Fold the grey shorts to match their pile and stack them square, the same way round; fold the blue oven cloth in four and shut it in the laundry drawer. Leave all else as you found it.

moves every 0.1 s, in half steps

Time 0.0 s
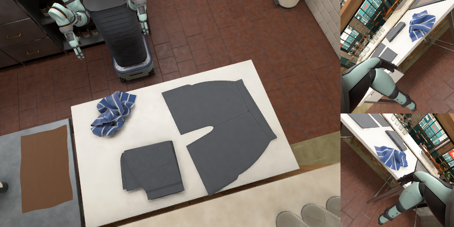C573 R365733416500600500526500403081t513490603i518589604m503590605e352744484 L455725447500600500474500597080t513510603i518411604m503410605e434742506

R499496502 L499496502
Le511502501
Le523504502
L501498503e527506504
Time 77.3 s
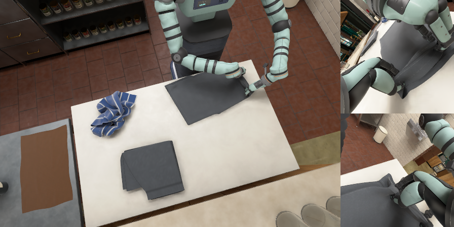C573 R592768389500600500589500546004t513535602i517551604m503553604e504728401 L607769364499600500589501546008t514468602i518449604m504447604e646726442

Li499513495m500507498
Rt503518491i500486495m500493498 Lt502477489i499518493m500510497
Rt503523488i499483493m500491497 Lt502475487i499519492m501510496
Ri499483492
Rt503523487i499482492 Lt503474487i500519492
Rt504524487m501492497 Lm500509497
hold
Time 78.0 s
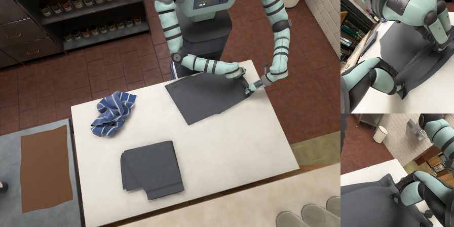C573 R592768389500600500589500546001t513536602i518549604m503550604e505728401 L607768364499600500589501546006t513468603i514450604m504449604e646726442

Ri499481492m501491497 Lt504474486m500510496
Li502520491
Rt504524486 Lt504473486
Rt504525486i500480491m500491496
hold
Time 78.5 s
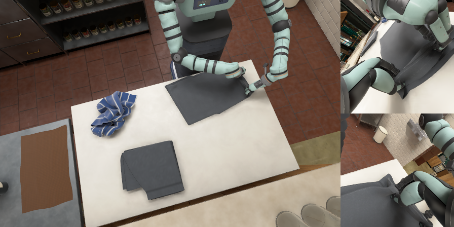C573 R592768389500600500589500546001t513536602i516549605m503549604e504728401 L607768364499600500589501546005t515468603i520450604m503449604e646726442

Rm501491496 Li497519491
hold
Rm501491496
hold
R496500499 L500504500i499520491
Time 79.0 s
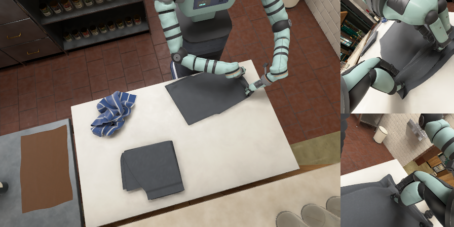C573 R592768389500600500589500546000t512536602i516549605m503549604e504728401 L607768364499600500589501546005t514467603i518450604m503449604e646726442

R497494497 L498498498m501510496
R495488497t505526486 L497490497500498498500
R492480498m501491496 L496480499
R492474500 L494474501
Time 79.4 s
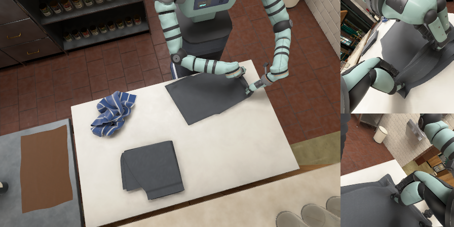C573 R591765388500600500589500546000t512536602i515549605m503549604e503727400 L607766363500600500589500546005t514467603i517450605m504450604e647726442

R493472503i501479490 L494472501
R493472503 L492472498
R494474499m500490495 L492472498
R494476499t504526485 L494476499t503472485
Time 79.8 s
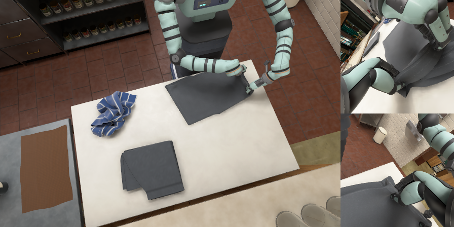C573 R590761388500600500589500546000t513536603i517549605m503549605e502725398 L606761363500600500589500546005t514468603i517450605m504450604e648723441

R494480501 L496480499500500498500
R496486501500502500500 L496484499
R498492502
Li500521491
hold
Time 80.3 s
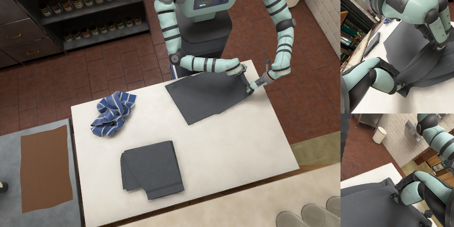C573 R590758388500600500589500545000t513536603i517549605m502548604e502724397 L605758362501600500589499546005t514467603i517450605m504450604e648722440

Lm500510496
hold
R498500502 L500498502i500521490
R499508504500498500500 L501502504t504471485
R503512505 L501504504500500502500
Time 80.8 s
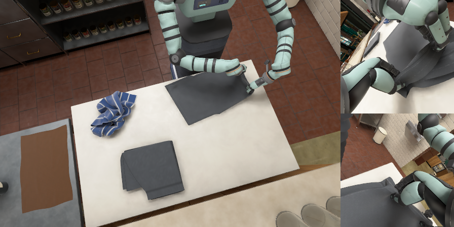C573 R590759388500600500589500546000t513536603i517549605m502548604e502725397 L606759363501600500589499546004t514468603i518451605m503451605e648722440

R503512505 L501506504
R503512507 L501508504m501510495
R503510507 L502508502
R502510509t503522489i500483493m501494497 L502508502t503470484
